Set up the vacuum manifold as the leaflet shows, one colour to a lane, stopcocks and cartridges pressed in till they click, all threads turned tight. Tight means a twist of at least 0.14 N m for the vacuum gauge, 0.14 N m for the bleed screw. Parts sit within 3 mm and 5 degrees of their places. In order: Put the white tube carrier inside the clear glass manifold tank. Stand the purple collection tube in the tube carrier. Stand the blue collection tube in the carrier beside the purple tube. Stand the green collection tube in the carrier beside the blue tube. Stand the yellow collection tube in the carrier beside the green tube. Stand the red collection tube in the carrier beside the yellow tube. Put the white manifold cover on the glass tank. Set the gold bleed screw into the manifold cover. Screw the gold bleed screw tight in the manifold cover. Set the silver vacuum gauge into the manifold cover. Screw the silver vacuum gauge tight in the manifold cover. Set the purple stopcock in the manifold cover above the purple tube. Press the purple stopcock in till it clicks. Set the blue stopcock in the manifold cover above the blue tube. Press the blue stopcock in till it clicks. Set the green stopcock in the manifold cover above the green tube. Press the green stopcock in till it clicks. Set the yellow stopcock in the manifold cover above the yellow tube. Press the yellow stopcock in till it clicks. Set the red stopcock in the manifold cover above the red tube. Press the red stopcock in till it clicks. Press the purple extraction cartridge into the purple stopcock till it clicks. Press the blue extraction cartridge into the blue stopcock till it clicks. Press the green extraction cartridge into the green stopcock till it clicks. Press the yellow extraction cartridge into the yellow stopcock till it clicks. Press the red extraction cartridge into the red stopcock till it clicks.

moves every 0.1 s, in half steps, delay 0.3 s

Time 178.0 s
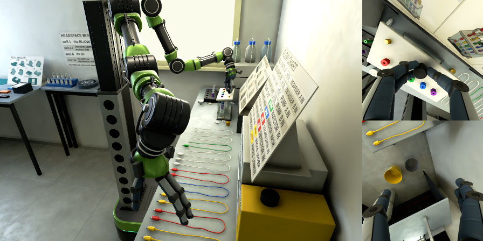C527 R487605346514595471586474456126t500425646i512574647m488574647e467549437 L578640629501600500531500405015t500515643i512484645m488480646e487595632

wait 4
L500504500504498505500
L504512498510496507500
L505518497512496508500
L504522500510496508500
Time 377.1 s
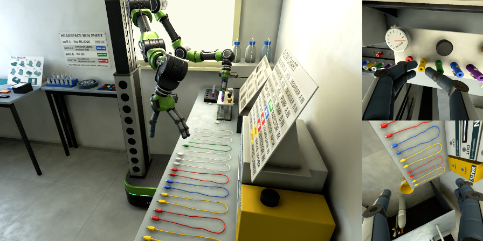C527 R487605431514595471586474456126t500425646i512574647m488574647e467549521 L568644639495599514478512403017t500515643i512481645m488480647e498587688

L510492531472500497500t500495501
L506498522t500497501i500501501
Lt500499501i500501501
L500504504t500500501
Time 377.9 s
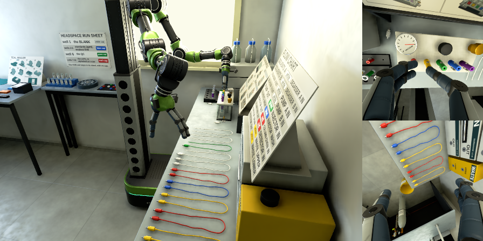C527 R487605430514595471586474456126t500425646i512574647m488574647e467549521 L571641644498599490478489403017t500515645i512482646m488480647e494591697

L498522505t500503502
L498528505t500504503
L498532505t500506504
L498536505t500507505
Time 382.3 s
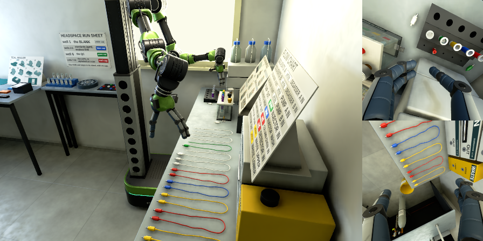C527 R487605430514595471586474456126t500425646i512574647m488574647e467549521 L570649689510599494499506600025t500522646i512479646m488480647e482596702

L500568520492534497500
L500544509
L500530504
L499516503
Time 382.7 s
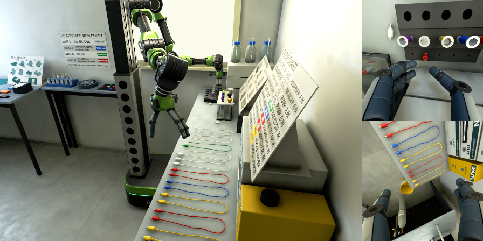C527 R486605431514595471586474456126t500425646i512574647m488574647e467549521 L571663695505599486531511594025t500522646i512479646m488480647e478597706

L499508503
hold
hold
hold
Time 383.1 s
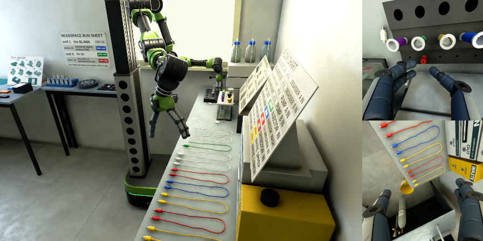C527 R487605430514595471586474456126t500425646i512574647m488574647e467549521 L571667695506599485534512593025t500522646i512479646m488480647e478598706

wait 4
L498514501
L496528502
L496540502
L497540503
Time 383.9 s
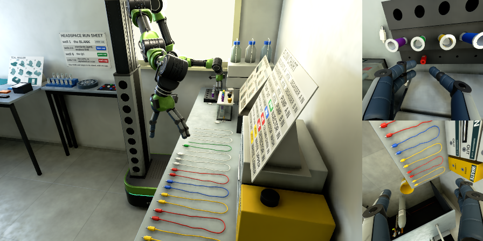C527 R487605430514595471586474456126t500425646i512574647m488574647e467549521 L571667695506599485534512593025t500522646i512479646m488480647e478598706

L499530503
hold
hold
hold
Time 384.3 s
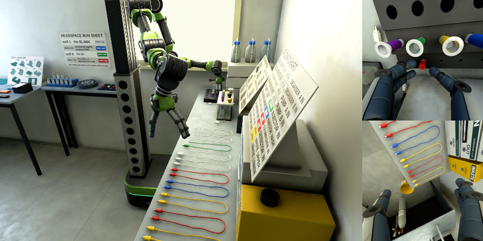C527 R487605430514595471586474456126t500425646i512574647m488574647e467549521 L571673695506599485534512593025t500522646i512479646m488480647e479597706

hold
Lt500495501i500503501
Lt500490497i500508498
Lt500489497
Lt500489496i500508497
Lt500491497i500508497
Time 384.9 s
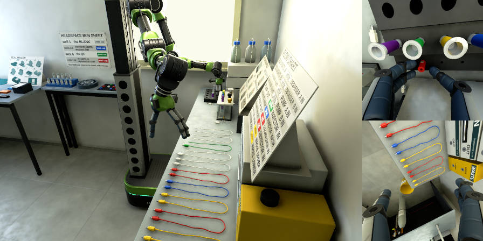C527 R487605430514595471586474456126t500425646i512574647m488574647e467549521 L571675695506599485534512593025t500521646i512479647m488480647e479597706

Lt500492497i500508497
Lt500491497
Lt500491496
hold
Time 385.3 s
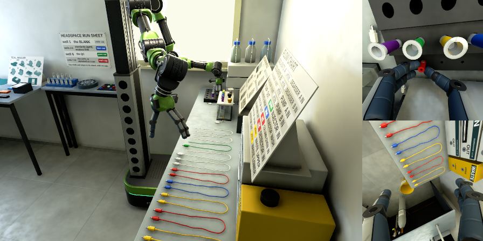C527 R487605430514595471586474456126t500425646i512574647m488574647e467549521 L571675695506599485534512593009t500509643i512487645m488480647e479597706

Lt500493497
Lt500494497i500510496
hold
hold
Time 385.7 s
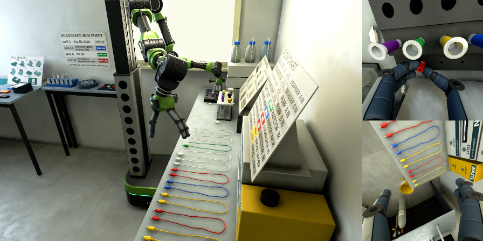C527 R487605430514595471586474456126t500425646i512574647m488574647e467549521 L571675695506599485534512593007t500507642i512485645m488480647e479597706

L499482503
L498460501499494498500
L497426493500480500500
L494402483498462501500
L491390471498442501500
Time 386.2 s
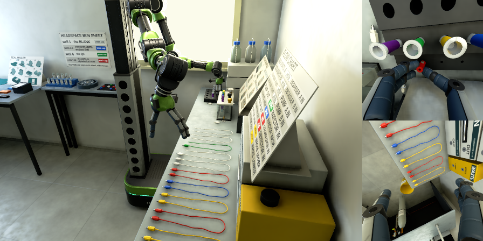C527 R487605430514595471586474456126t500425646i512574647m488574647e467549521 L571673695506599485534512593007t500507642i512485645m488480647e479597706

L490392463497430499500
L490400459493422494500
L490412459489420485500
L490434459480424476500
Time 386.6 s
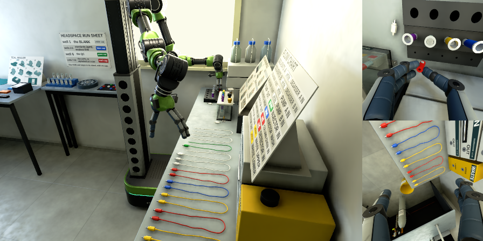C527 R486605430514595471586474456126t500425646i512574647m488574647e467549521 L570657691510599487508513599007t500507642i512485645m488480647e480597704

L490456459474428468500
L492474459469430466500
L496484458466430469500
L499490459462428476500
